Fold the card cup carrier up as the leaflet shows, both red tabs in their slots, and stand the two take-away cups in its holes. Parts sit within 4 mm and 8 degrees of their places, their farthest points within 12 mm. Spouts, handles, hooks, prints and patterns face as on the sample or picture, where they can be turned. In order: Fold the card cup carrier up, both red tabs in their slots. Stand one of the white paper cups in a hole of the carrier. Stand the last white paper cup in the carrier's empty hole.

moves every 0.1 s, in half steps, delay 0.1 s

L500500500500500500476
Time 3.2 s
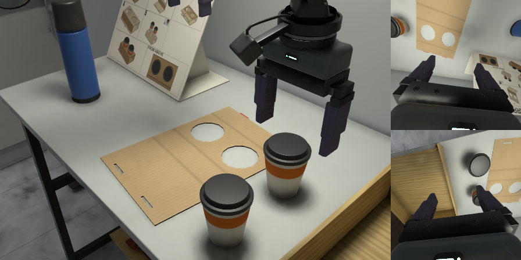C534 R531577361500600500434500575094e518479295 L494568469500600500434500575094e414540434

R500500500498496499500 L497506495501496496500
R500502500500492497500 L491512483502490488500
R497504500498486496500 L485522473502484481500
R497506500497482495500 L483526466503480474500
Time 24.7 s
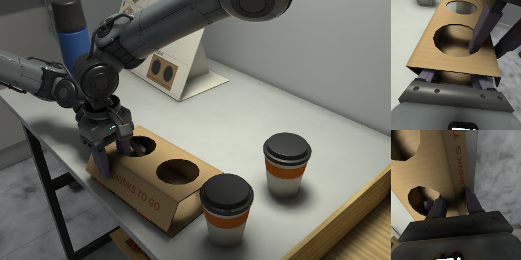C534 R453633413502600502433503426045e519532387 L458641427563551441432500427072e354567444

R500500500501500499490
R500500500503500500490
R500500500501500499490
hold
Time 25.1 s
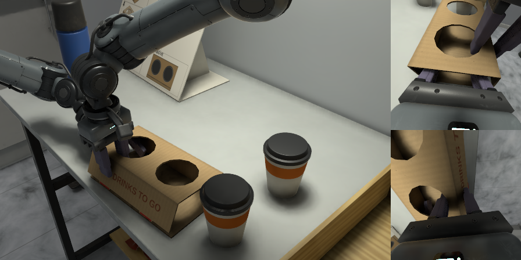C534 R453633413502600503433504426037e519532387 L458641427563551441432500427072e354567444

hold
R499500499500500500490
R499500499500500500490
R499500499501500499490
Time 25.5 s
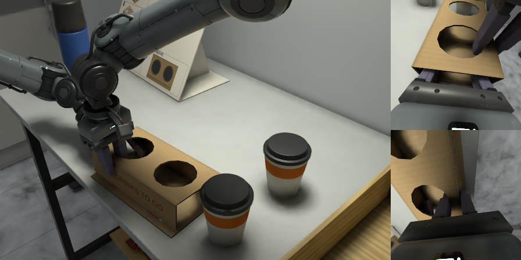C534 R453633413503600503433504426024e519532387 L458641427563551441432500427072e354567444

R499500499501500499490
hold
R500500500
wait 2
R499502499497502503500
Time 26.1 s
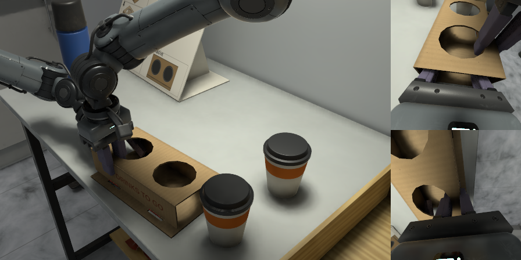C534 R453633413503600503433504426023e519532387 L458641427563551441432500427072e354567444

R499502499495502506500
R499504499
R499506499497500503500
hold
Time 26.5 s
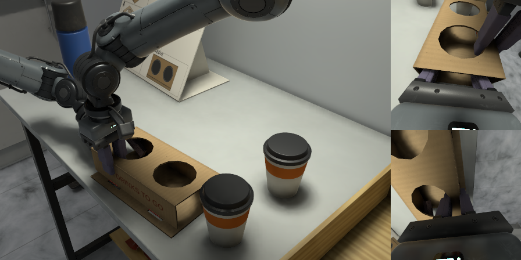C534 R453633413501600501432501426023e519532387 L458641427563551441432500427072e354567444

hold
hold
R500504500
R500508500
R500510500
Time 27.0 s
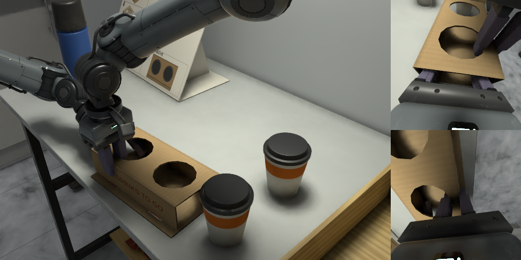C534 R453634413500600500433500426023e519532388 L458641427563551441432500427072e354567444

R499512499
R499510499
R499510499
R499510499499502501504
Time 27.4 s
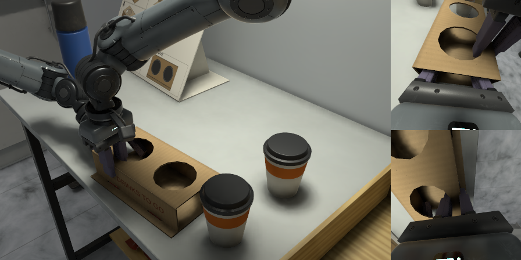C534 R453635413501600501433501426022e519532387 L458641427563551441432500427072e354567444

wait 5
R499504499
R499500499
R499498499
hold
hold
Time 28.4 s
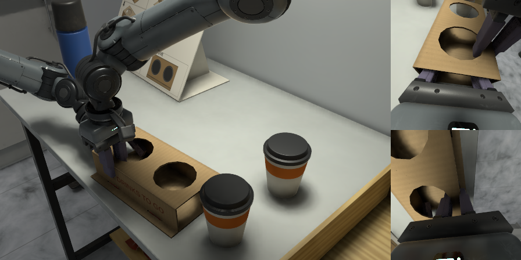C534 R453635413500600500432500426022e519532387 L458641427563551441432500427072e354567444

R499498499500500500515
hold
hold
hold
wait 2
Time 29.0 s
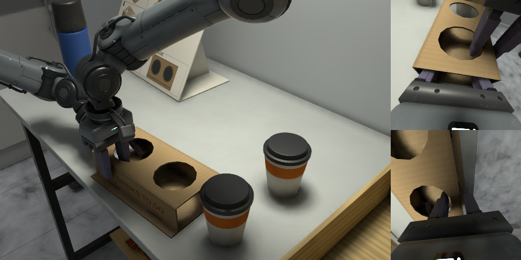C534 R453634413500600500432500426037e519532387 L458641427563551441432500427072e354567444

R500488500500500500540
R500466500500500500540e510484507
R506450500500500500540e515476508 L493514502
R511444499e519472503 L492506503
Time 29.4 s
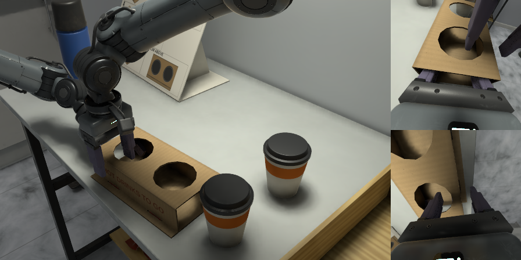C534 R454629413500600500433500426073e520530388 L458641427563551442432500427072e354567444

R532448497 L485500508
R565456497 L480498517
R589462494 L476496524
R599464492 L472496528501500501500
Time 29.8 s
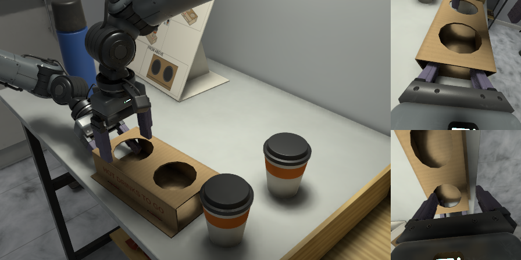C534 R464618412500600500432500426091e525521383 L454640430563553442432500427072e352567444

R602468492 L465492527
R603472494 L464482522
R603480494 L464466510500500500522
R604488492e500454435 L466446493
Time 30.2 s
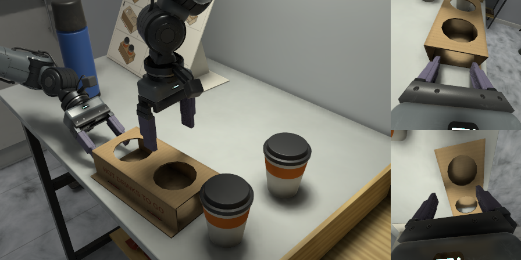C534 R487611411500600500433500426091e530507364 L447637435562553443432500427072e346567445

R607494492499502501500e496462451 L468442487
R607500492e495472461 L475450488
R607504492 L485468492
R607506492
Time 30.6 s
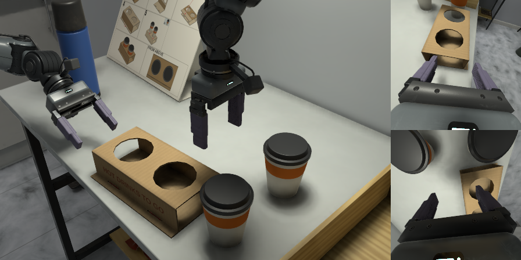C534 R510610409499600500432499427091e530498352 L440625433562554443432500426092e337563440

R606506493 L501498499
R606508493 L501500501
R593508493 L500500500
R572504495
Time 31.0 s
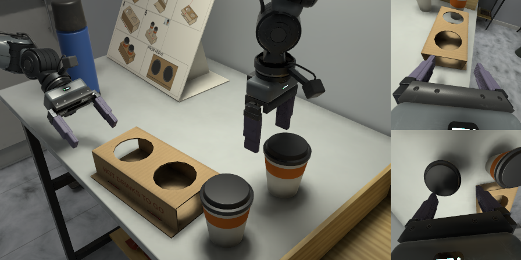C534 R534612407499600500432499427091e529496349 L440624433562553443432500427094e336562440

R545502498
R520502499
hold
hold
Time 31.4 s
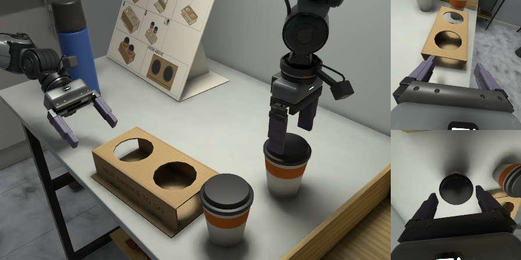C534 R542612407499600500432499427091e529496351 L440625433562553443432500427094e336562440

hold
R496510502
R493520505
R494524503e504506514
R499522501e504504514
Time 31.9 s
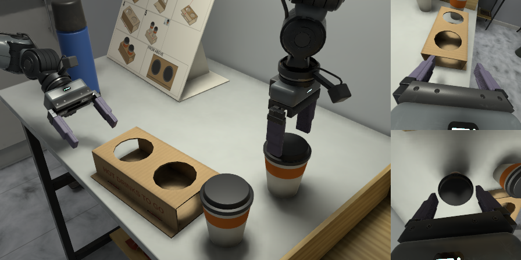C534 R541614407499600500432499427091e530497352 L440625433562553443432500427094e336562440

R500514500
hold
hold
R500498500501500499496
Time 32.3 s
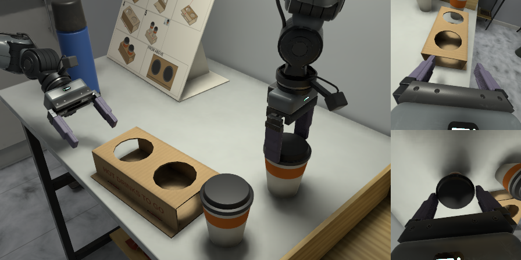C534 R541618407499600500432499427091e530498354 L440625433562553443432500427094e336563440

hold
hold
hold
R500500500500500500496
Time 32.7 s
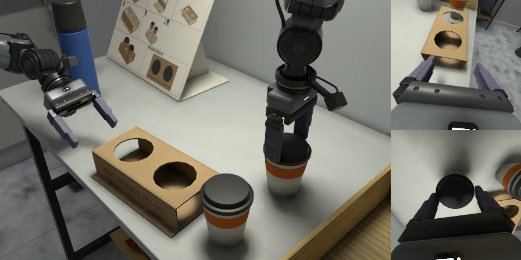C534 R541617407500600500432500427087e530498353 L440625433562553443432500427094e336563440

hold
R500502500500500500496
hold
R499502499499500501496
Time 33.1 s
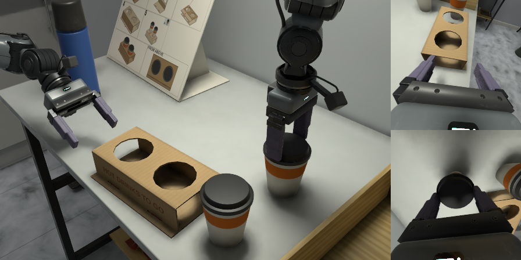C534 R541617408500600500432500427081e530498353 L440625433562553443432500427094e336563440

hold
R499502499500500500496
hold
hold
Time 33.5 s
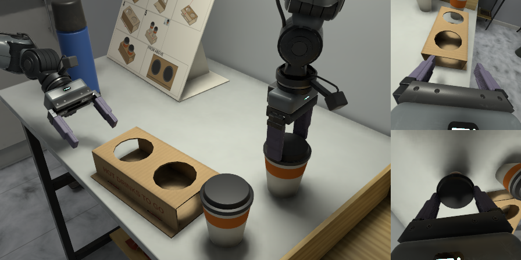C534 R541617408500600500432500427080e530498353 L440625433562553443432500427094e336563440

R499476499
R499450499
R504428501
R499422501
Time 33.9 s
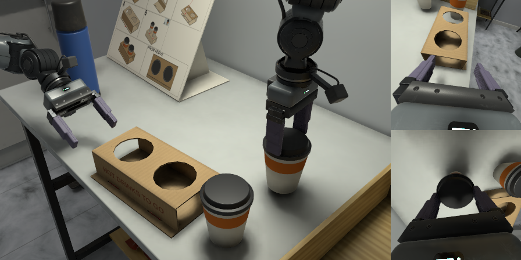C534 R540612407500600500432500427081e529496351 L440625433562553443432500427094e336563440

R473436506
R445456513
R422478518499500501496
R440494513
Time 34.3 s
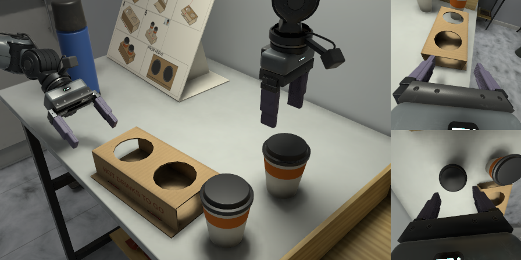C534 R535598409500600500432500427077e528491345 L440625433562553443432500427094e336563440

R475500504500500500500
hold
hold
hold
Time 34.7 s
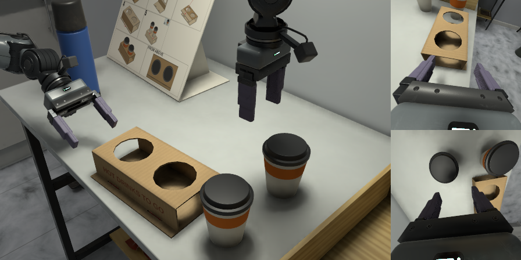C534 R527597410500600500432500427073e528492346 L440625433562553443432500427094e336563440

R514516496500500500518
R531532493
R545546489
R553554489
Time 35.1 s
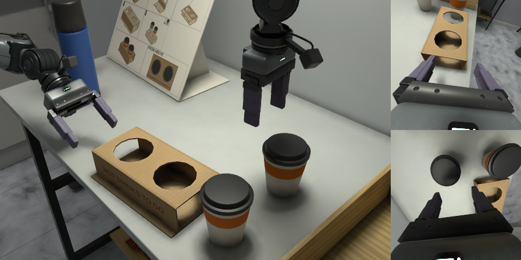C534 R530601409500600500432500427073e528493347 L440625433562553443432500427094e336563440

R548548489
R534534493
R517516496
R506504497
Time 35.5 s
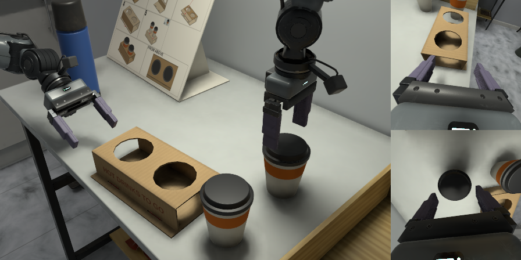C534 R540611407499600500432500427091e529496350 L440625433562553443432500427094e336563440

hold
hold
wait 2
R501500501
hold
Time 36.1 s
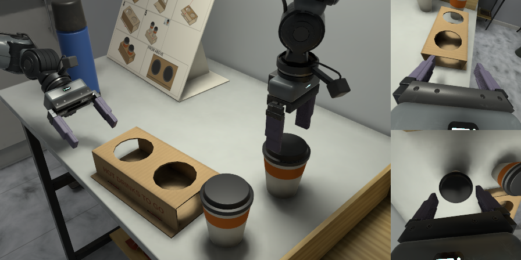C534 R541611407500600500432500427091e529496349 L440625433562553443432500427094e336563440

hold
hold
R499512501
R497526500500498500500
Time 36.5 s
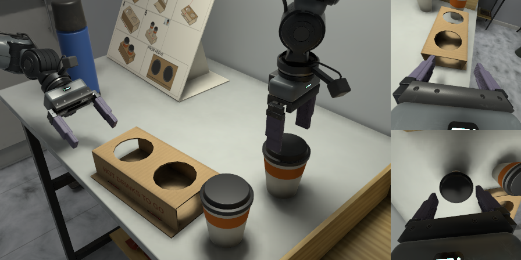C534 R541611407500600500432500427091e529496350 L440625433562553443432500427094e336563440

R497528500
R500524500
R500514500
hold
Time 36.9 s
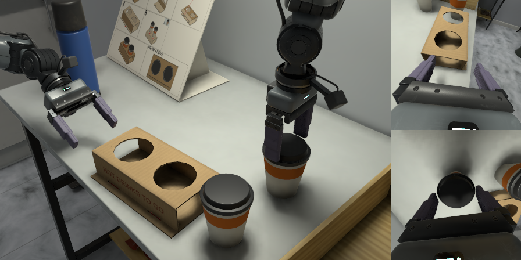C534 R540617407500600500432500426091e529499352 L440625433562553443432500427094e336563440

hold
R500500500500500500496
hold
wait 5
R500500500500500500496
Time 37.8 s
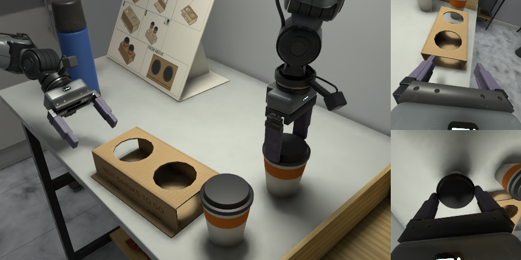C534 R540617407500600500432500426087e529499352 L440625433562553443432500427094e336563440

hold
R500500500500500500496
hold
R500500500500500500496
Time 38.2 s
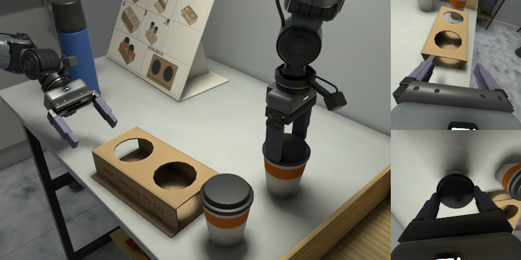C534 R540617407500600500432500426081e529499352 L440625433562553443432500427094e336563440

hold
R500500500500500500496
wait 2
R500476500
R501448501
R504428501e497464476
R497422500
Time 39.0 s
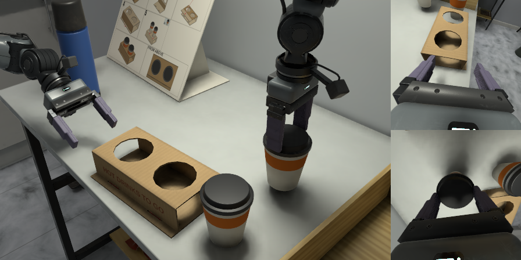C534 R540610407500600500432500426081e529497350 L440625433562553443432500427094e336563440

R473432506
R447452511
R423478517
R407494519
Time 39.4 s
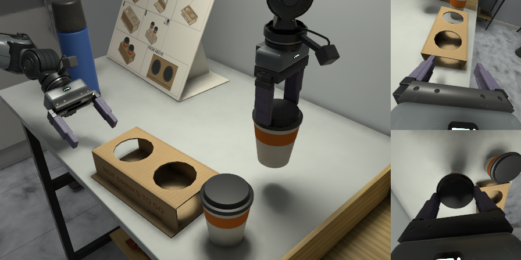C534 R532597409500600500432500426081e528492345 L440625433562553443432500427094e336563440

R399500519
R399502519
R400502520e514510545
R399500519
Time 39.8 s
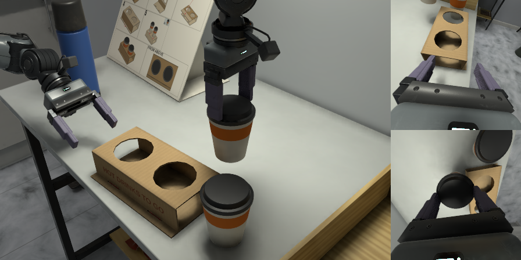C534 R510597413500600500432500426081e529494349 L440625433562553443432500427094e336563440

R400500520
R400502518
R399500519
R399500519
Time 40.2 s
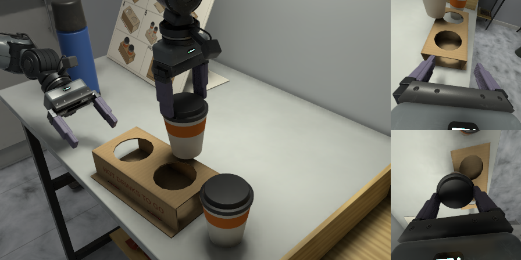C534 R488598417500600500432500426081e532498364 L440625433562553443432500427094e336563440

R402500519e493532612
R407500519e485520624
R424500515e480506614
R445500510e480506582
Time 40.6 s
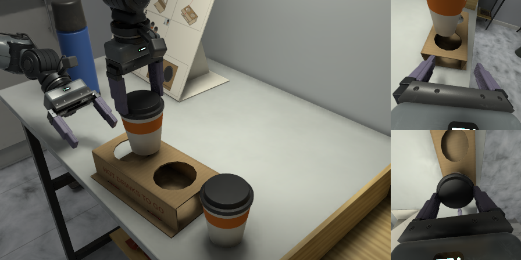C534 R467598422500600500433500426080e531505388 L440625433562553443432500427094e336563439

R472498504e488504540
Re495500512
hold
hold
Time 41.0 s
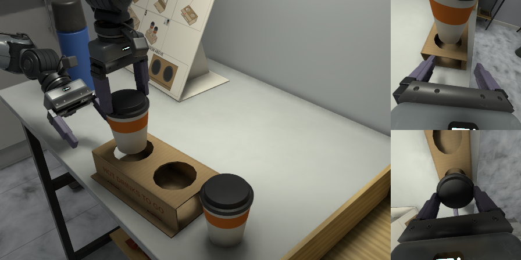C534 R462598422500600500432500426080e528506400 L440625433562553443432500427094e336562440

R501518501
R502540504
R501552501
R500552500
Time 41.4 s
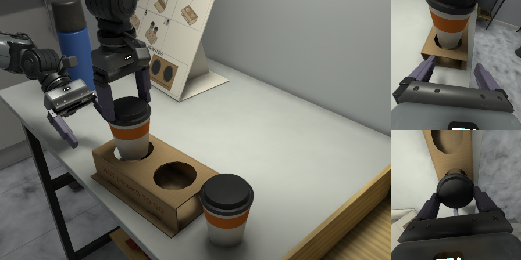C534 R462604423500600500432500426080e527509399 L440625433562553443432500427094e336562440

R500546500
R500536500
R500528500
R501522499
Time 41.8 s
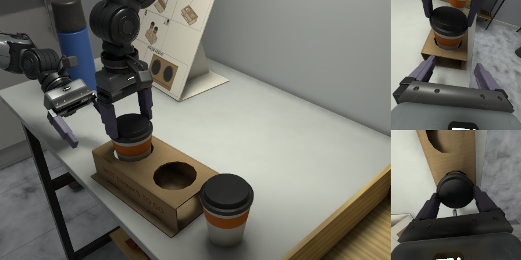C534 R462614423500600500432500426080e526515396 L440625433562553443432500427094e336562440

R500514500e497504503
R500506500500500500510
hold
hold
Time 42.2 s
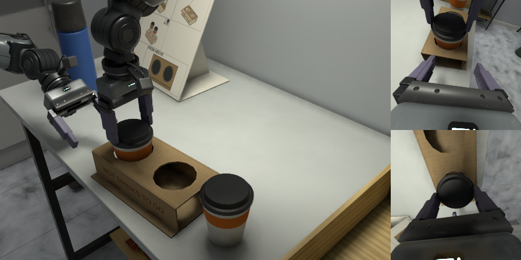C534 R462616423500600500432500426080e525517396 L440625433562553443432500427094e336563440

hold
hold
hold
hold
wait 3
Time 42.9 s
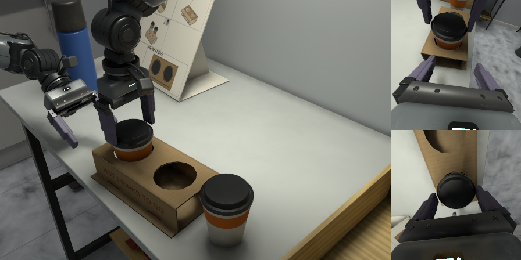C534 R462617423500600500432500426090e525517396 L440625433562553443432500427094e336563440

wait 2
R500480500
R504460496
R520460481
R539472463
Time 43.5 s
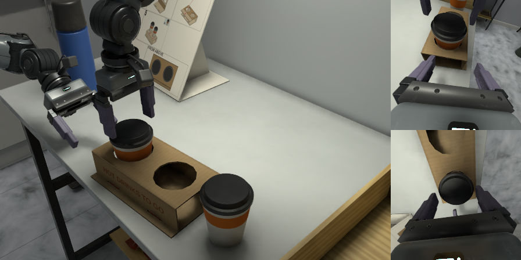C534 R463611422500600500432500426090e526514396 L440625433562553443432500427094e336563440

R555486445
R566496436e519460377
R570500431e507460361
R570500431e487472348
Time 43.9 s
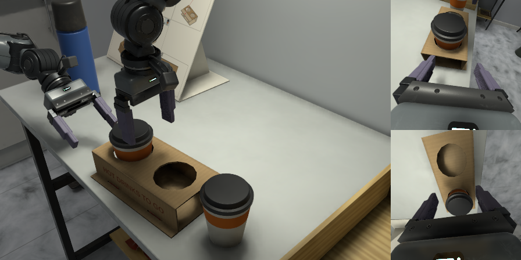C534 R476608410500600500432500426090e531507375 L440625433562553443432500427094e336563440

R569502430
R572504430
R572506430
R570508431
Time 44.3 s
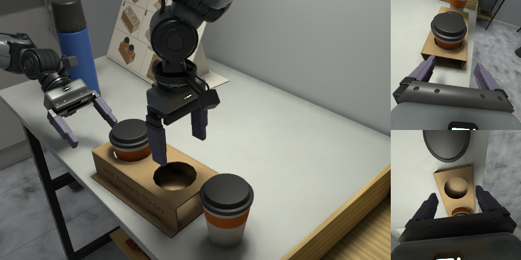C534 R491609394499600500432499426090e526499344 L440625433562553443432500427094e336563440

R569508433
R566508436500502500500
R554508446
R539506463
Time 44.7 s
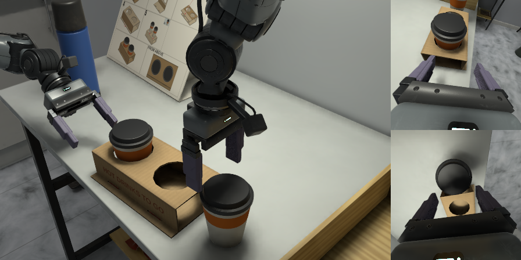C534 R506611380499600500432499427090e516493325 L440625433562553443432500427094e336563440

R519502482
hold
R500500500
hold
R500502500
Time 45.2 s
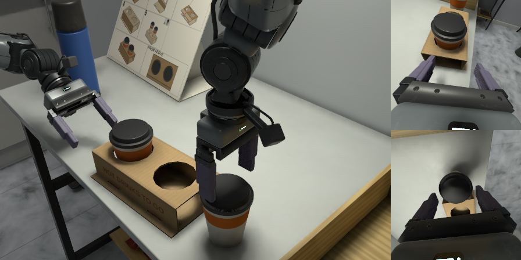C534 R510611376499600500432499427090e513491321 L440625433562553443432500427094e336563440

R499512501
R497524503500500497500
R497528503
R500524503
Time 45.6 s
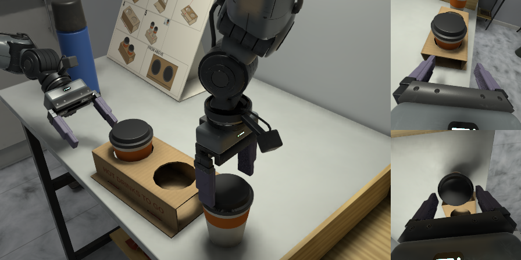C534 R509615377500600500432500427090e515492322 L440625433562553443432500427094e336563440

R501514501
hold
hold
R500498500500500500496
hold
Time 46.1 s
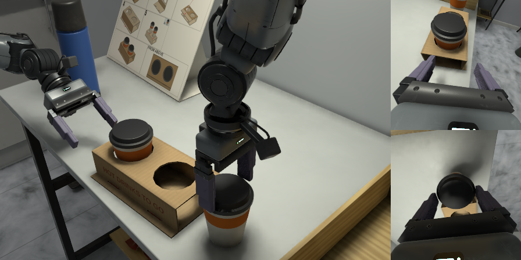C534 R510617377500600500432500427090e516494324 L440625433562553443432500427094e336563440

R500500500
R500500500500500500496
hold
R500500500500500500496
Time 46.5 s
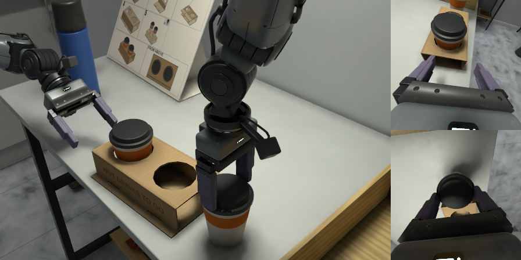C534 R510617377500600500432500427082e516494324 L440625433562553443432500427094e336563440

hold
R500500500500500500496
hold
R500500500500500500496
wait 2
R500476500
R500452500
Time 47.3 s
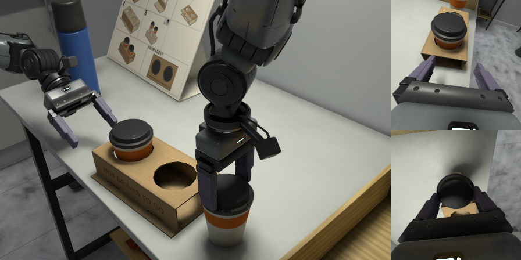C534 R509617377500600500432500427080e516494324 L440625433562553443432500427094e336563440

R500434500
R497426503
R484434518
R465452536
